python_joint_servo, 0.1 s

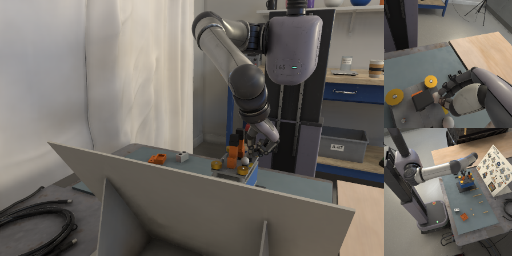R joints 99 11 57 65 138 78 107, 470 -10 883, -16 -41 -90, -49 82 -29, 0, tips 10 35 102, 19 46 104, 5 43 104, -8 35 49. Torso joints 775. Base. Camera 1098 140 1146, -85 -43 -31, -45 89 0
arm.servo_j([1.722, 0.198, 0.991, 1.133, 2.410, 1.365, 1.864])
arm.gripper.move(0.000)
arm.move_thumb(0.010, 0.035, 0.102)
arm.move_index(0.019, 0.046, 0.104)
arm.move_middle(0.005, 0.043, 0.104)
arm.move_ring(-0.008, 0.035, 0.049)
torso.move(0.775)
base.move(0.000, 0.000, 0.000)

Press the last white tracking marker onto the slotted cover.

arm.servo_j([1.716, 0.204, 0.984, 1.145, 2.407, 1.359, 1.864])
arm.gripper.move(0.021)
arm.move_thumb(0.013, 0.021, 0.104)
arm.move_index(0.020, 0.058, 0.105)
arm.move_middle(0.006, 0.055, 0.105)
arm.move_ring(-0.008, 0.033, 0.055)
